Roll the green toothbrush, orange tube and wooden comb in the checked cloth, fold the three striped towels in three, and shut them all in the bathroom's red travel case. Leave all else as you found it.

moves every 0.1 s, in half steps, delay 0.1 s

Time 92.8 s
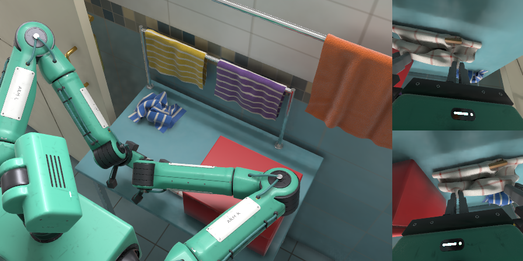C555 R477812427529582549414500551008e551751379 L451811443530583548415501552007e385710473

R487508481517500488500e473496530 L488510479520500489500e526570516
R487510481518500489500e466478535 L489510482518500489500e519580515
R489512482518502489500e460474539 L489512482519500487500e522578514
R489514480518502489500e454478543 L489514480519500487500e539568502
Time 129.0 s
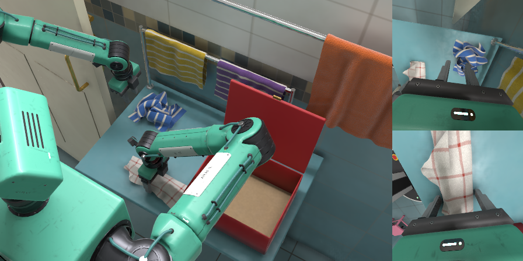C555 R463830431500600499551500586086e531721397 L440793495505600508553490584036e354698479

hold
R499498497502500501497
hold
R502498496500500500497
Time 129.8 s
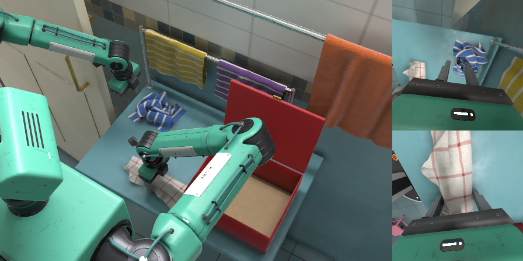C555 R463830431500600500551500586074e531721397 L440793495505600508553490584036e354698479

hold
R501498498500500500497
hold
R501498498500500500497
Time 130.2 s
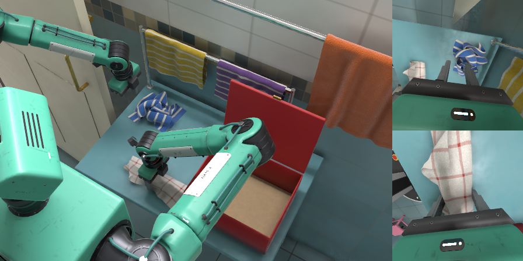C555 R463830431500600499551500586068e531721397 L440793495505600508553490584036e354698479

hold
R500498496502500501497
hold
R501498498500500500497
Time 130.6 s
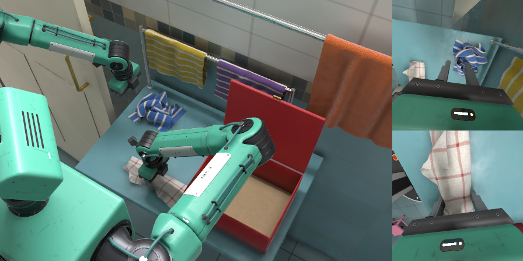C555 R463830431500600500551500586062e531721397 L440793495505600508553490584036e354698479

hold
R501498498500500500497
hold
R502500496500500500497
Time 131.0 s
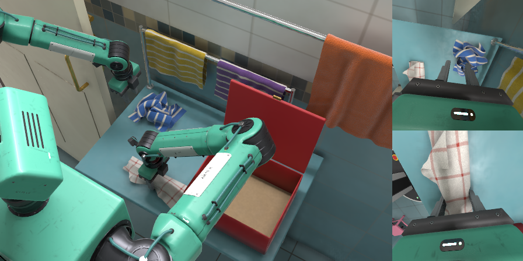C555 R463830431500600500551500586056e531721397 L440793495505600508553490584036e354698479

hold
R499498497500500500497
hold
R501498498500500500497
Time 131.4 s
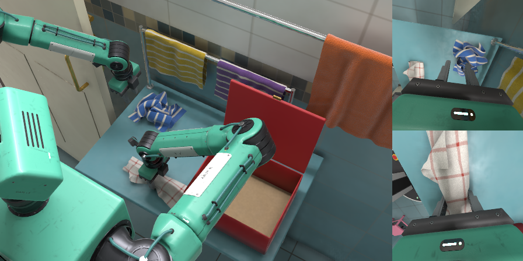C555 R463830431500600499551501586050e531721397 L440793495505600508553490584036e354698479

hold
R501498498500500500497
hold
R499500497502500501497
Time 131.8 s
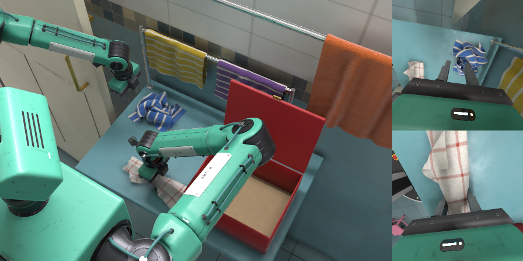C555 R463829431500600499551501586045e531721397 L440793495505600508553490584036e354698479

hold
hold
hold
hold
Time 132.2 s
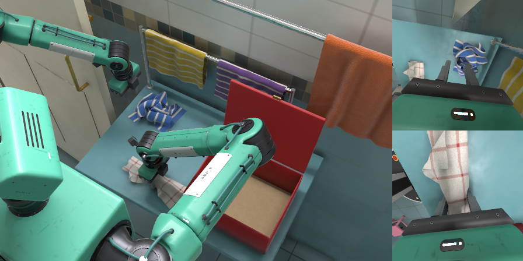C555 R463830431500600500551500586044e531721397 L440793495505600508553490584036e354698479

hold
hold
hold
hold
hold
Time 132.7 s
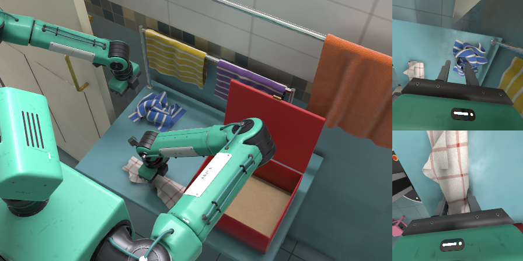C555 R463830431500600500551500586044e531721397 L440793495505600508553490584036e354698479

hold
hold
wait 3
R501482498500500500497
R499464497
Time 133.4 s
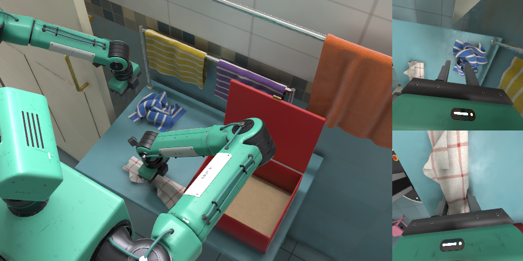C555 R463829431500600500551500586044e531721397 L440793495505600508553490584036e354698479

R499444497501500498497
R499432497
R501424498
R503422499
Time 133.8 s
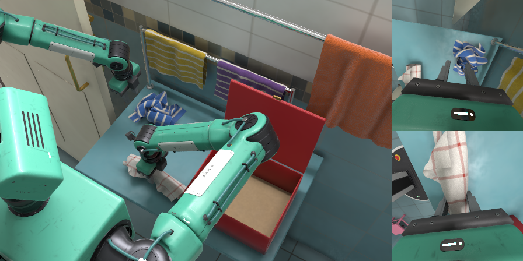C555 R463819431501600500551499586043e533714396 L440793495505600508553490584036e354698479

R503418499e512448488
R503418499e513446486
R505422498e511450485
R507430499e512456483
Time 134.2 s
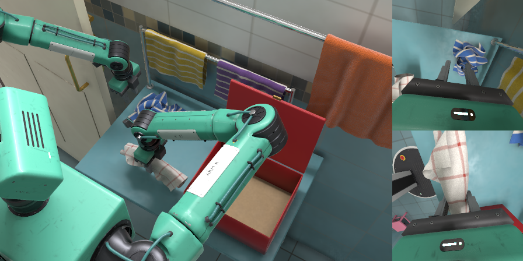C555 R463802431501600500551499586043e536702393 L440793495505600508553490584036e354698479

R510440498
R513448495497500501500
R526454486
R544460476497500503500
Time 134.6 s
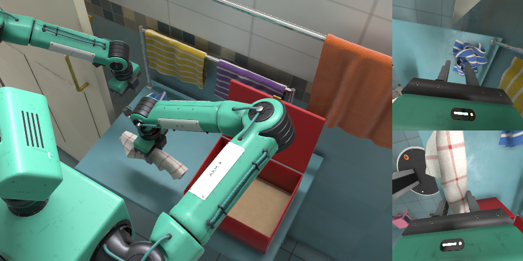C555 R465788431500600500551500586043e539694390 L440793495505600508553490584036e354698479

R559464467494500504500
R568470461491500505500
R572478458491500505500e555490432
R569486459494500504500
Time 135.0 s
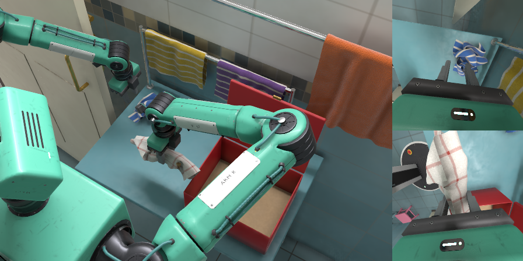C555 R477781425498600495551505586043e549690378 L440793495505600508553490584036e354698479

R566492460494500504500
R564496461494500504497
R564500461495500502500
R564500461495500502500
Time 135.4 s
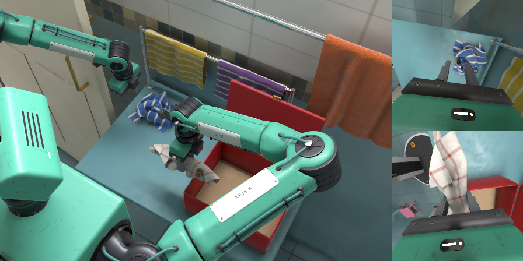C555 R492779416494599491550511586043e559690363 L440793495505600508553490584036e354698479

R564500461495500502500e531504437
R565500459495500502500e526504437
R562502460495500502500e523506440
R561504462494500504497
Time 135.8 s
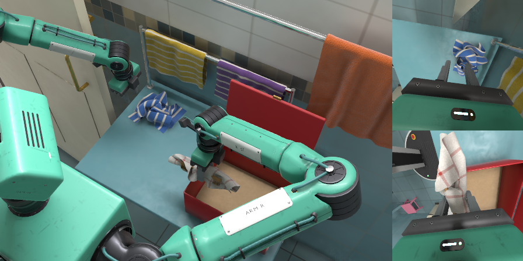C555 R506779408492599487550515585041e566691349 L440793495505600508553490584036e354698479

R558502465494500504500
R552506467495500502497
R544516470495500502500
R530518478495500502497
